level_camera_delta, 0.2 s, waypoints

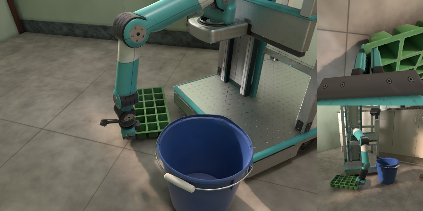R -162 753 839, -3 95 32, -10 -32 94, 7. Camera 803, -3 58 81, 100 5 0

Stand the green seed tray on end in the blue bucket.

R507479489497498498498
